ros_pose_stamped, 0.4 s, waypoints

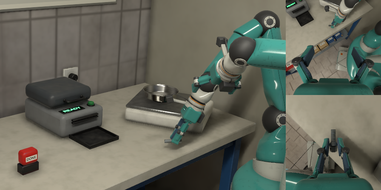R 406 -228 925, 41 3 -91, 7 -100 -1, 22. L 349 36 1200, 14 -72 -68, -99 -16 -4, 96. Camera 597 1328 1621, -4 -94 -33, -100 1 7
right_pose: {position: {x: 0.4062, y: -0.2280, z: 0.9253}, orientation: {x: -0.977, y: -0.033, z: -0.209, w: 0.010}}
right_gripper: {position: 0.0218}
left_pose: {position: {x: 0.3489, y: 0.0360, z: 1.2004}, orientation: {x: 0.694, y: -0.599, z: 0.316, w: 0.245}}
left_gripper: {position: 0.0960}

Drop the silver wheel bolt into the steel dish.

right_pose: {position: {x: 0.4091, y: -0.2471, z: 1.0041}, orientation: {x: -0.974, y: 0.008, z: -0.226, w: -0.007}}
right_gripper: {position: 0.0000}
left_pose: {position: {x: 0.3482, y: 0.0360, z: 1.2007}, orientation: {x: 0.694, y: -0.599, z: 0.316, w: 0.245}}
